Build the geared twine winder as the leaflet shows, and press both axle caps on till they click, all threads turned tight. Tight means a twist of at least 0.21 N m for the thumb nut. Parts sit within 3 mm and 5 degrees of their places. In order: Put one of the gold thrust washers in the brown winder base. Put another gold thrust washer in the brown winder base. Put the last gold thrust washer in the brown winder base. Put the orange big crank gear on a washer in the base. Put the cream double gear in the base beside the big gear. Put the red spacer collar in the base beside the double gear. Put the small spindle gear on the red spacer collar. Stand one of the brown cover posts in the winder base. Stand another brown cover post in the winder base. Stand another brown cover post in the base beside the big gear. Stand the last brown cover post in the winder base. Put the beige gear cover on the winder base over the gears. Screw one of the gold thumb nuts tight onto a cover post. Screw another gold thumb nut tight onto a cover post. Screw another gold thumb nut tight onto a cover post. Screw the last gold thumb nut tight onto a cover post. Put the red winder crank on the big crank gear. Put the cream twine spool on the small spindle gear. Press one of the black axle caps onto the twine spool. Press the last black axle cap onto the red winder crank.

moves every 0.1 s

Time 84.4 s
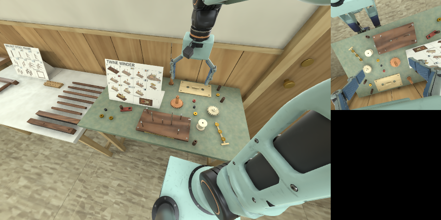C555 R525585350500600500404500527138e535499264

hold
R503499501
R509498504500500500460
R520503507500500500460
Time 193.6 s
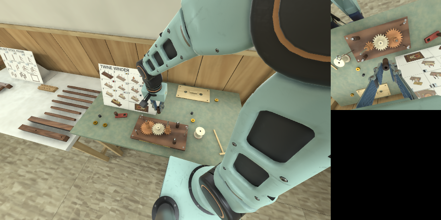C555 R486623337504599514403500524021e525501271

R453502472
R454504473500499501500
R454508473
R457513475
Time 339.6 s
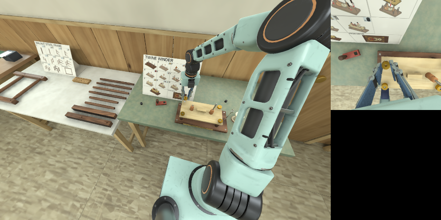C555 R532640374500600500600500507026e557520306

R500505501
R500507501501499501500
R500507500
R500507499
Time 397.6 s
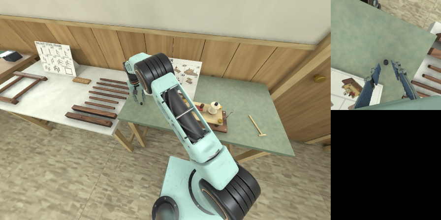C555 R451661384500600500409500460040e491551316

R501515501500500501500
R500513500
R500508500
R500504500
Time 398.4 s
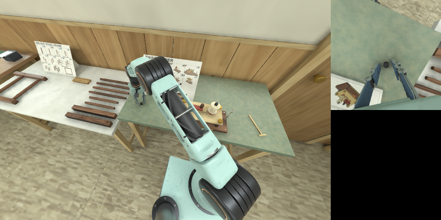C555 R451667384499600500409499460038e490554318

hold
hold
hold
hold
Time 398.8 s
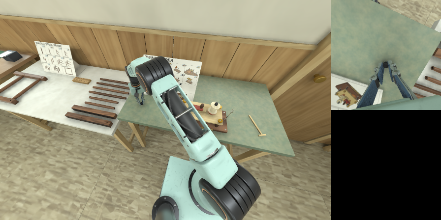C555 R451667384499600500409499460016e490554318

hold
hold
R501493500
R503484499
R514473496
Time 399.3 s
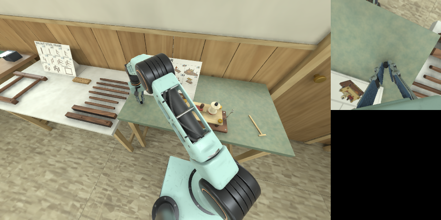C555 R452662384499600500409499459016e491552317

R526467492
R537467489
R543471488499499499500
R546474487
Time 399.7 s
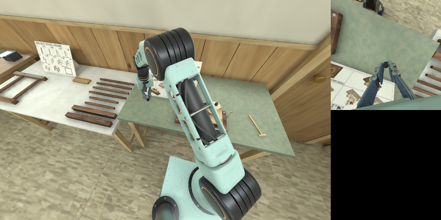C555 R469649379499600501409499459016e500535311

R546476486499499499500
R548479486
R549480486
R549481486499499500500
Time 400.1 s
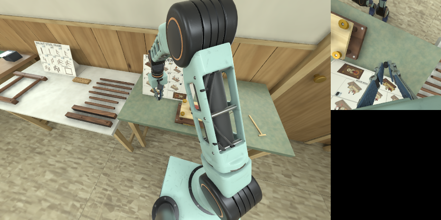C555 R490639373499600501409499458016e512521304

R549482485
R550484485499499499500
R550485486
R551486486
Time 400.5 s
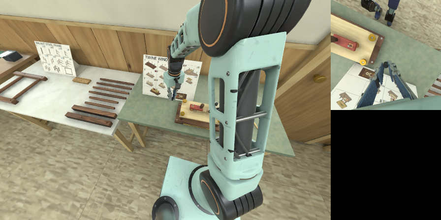C555 R512632367499600501410500457016e524513296

R551487485
R550490485500499500500
R550492486e515491486
R544497488499499499500
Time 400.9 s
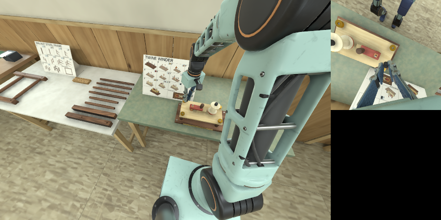C555 R534628360499600501410499456016e532507289

R535501490
R522505493
R511507496
R504506499
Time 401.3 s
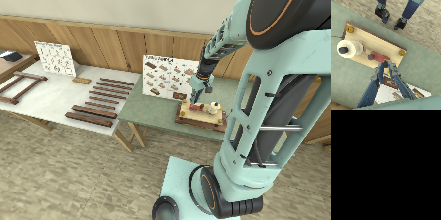C555 R542630358500600500411500455016e535507288

R501504501
R500502500
R500501500
hold
hold
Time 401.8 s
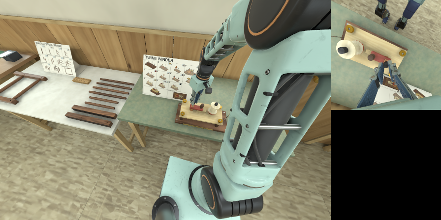C555 R542631358500600500411500455016e535507289

R500503500
R499506500
R499508500
R500508500
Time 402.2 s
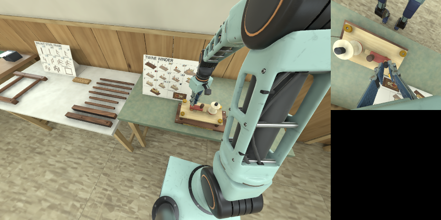C555 R542634358500600500411500455016e535508290

R500509500
R500511500
R500510500
R500508500
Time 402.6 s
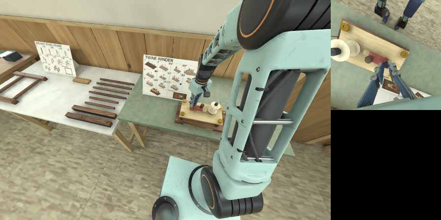C555 R542637358500600500410500455016e535509292

R500506500
hold
hold
R500501500
R500498500
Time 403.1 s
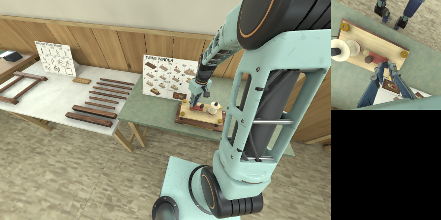C555 R542637358500600500410500455016e535509292

R500497500
hold
hold
R500497500500500500511
hold
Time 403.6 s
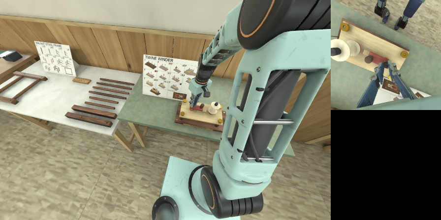C555 R542637358500600500410500455018e535509292

hold
hold
R500497500
R500490500
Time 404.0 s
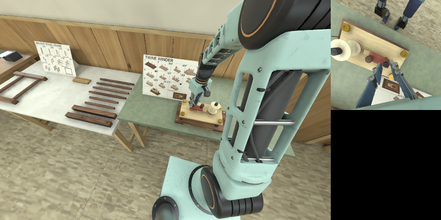C555 R542636358500600500410500455028e535508291

R500479500
R500466499
R500457500
R500452500
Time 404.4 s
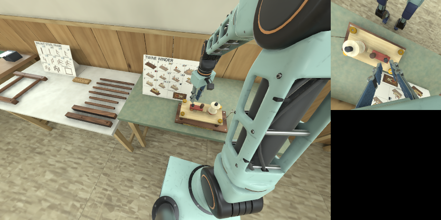C555 R542622358500600501410500455028e536505284

R500456500
R500463500
R500474500
R500483500
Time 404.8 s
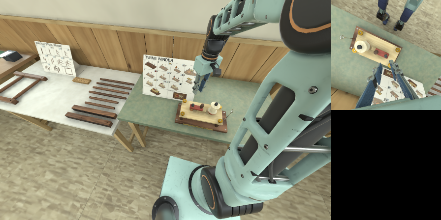C555 R542606358500600501411500455028e537502276

R500491500
hold
hold
hold
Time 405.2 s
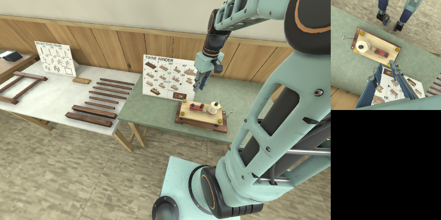C555 R542603358500600500411500455028e537502276

hold
hold
hold
hold
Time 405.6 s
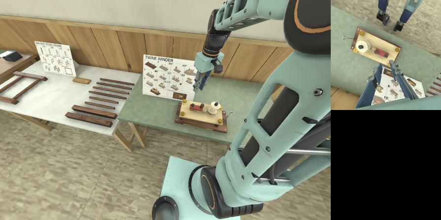C555 R542603358500600500411500455028e537502276

hold
hold
hold
hold
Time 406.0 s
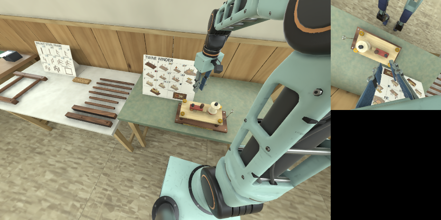C555 R542603358500600500411500455028e537502276

done
